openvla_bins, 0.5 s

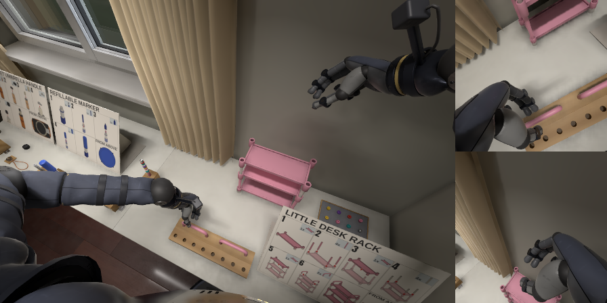R 190 -115 433, -58 40 71, 18 -79 59, 24, tips 15 27 124, 24 66 125, 6 66 125, -10 40 66, -21 39 59. L -127 242 725, 1 90 44, -38 42 -83, 24, tips 15 -27 125, 24 -66 126, 6 -66 126, -10 -40 66, -22 -39 60. Base. Camera 846, 0 -60 -80

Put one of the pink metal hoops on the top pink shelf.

128 128 128 128 128 128 63 128 128 128 128 128 128 128 128 128 128 128 128 128 128 128 128 133 134 127 127 129 63 128 128 128 128 128 128 128 128 128 128 128 128 128 128 128 128 128 128
